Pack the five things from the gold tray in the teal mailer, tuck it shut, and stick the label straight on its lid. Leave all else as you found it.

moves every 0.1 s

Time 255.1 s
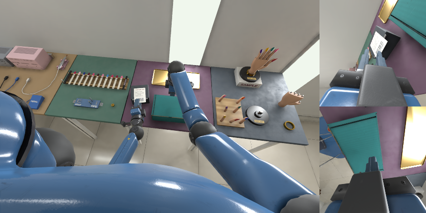C561 R524684372500600505512495599000e544629292 L471694365493526596519595475024e448649240

L500510497511501513500
L502511499511502512500
L505515501511503509500
L507516502509504506500
L505509501
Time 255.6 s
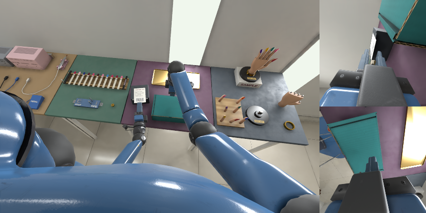C561 R524684372500600505512495599000e544629292 L473701365495507600501600493024e450651247

L501502500501501501500
hold
hold
hold
hold
hold
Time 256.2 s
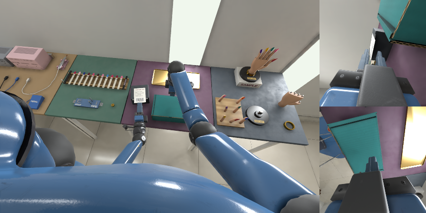C561 R524684372500600505512495599000e544629292 L474701365495507600501600493024e450651247

R500501500
hold
hold
L500500508
L499499516
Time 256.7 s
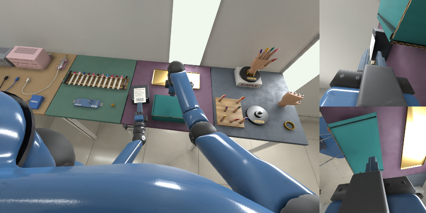C561 R524685372500600505512495599000e544629292 L474701367495507600501600493024e451651248

L498499519
L498500517499500500476
L499500509
L500500502
hold
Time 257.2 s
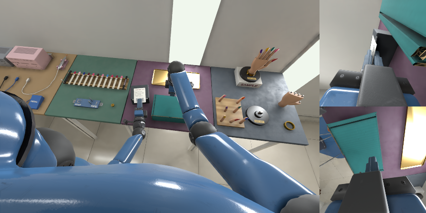C561 R524685372500600505512495599000e544629292 L473701373495507600501600493003e453651253

hold
hold
hold
hold
L500492498499500500500
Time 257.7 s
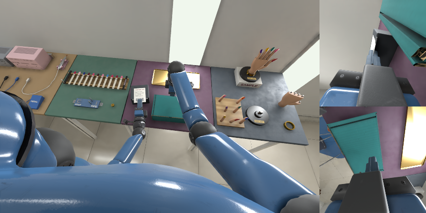C561 R524685372500600505512495599000e544629292 L473701373495507600501600493000e453651253

L500484497498500500500
L500479496497499500500
L500477496497500500500
L503475496497500499500
L506476495496500499500
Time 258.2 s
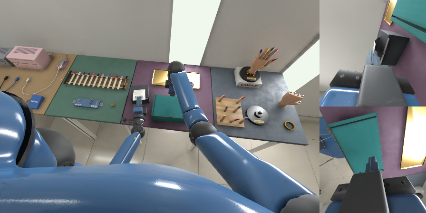C561 R524685372500600505512495599000e544629292 L473690372495513599501599487000e450651245

L516483493497502500500
L527491490498504500500
L539497485499505500500
L548499482500506500500
L551500482500506500500
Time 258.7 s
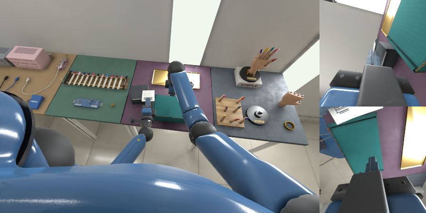C561 R524685372501600505512495599000e544629292 L491685365502517599501599483000e446650245

L551500482500506500500
L551501482500507500500
L550501482499507500500
L543500485499505500500
L533500488500504500500
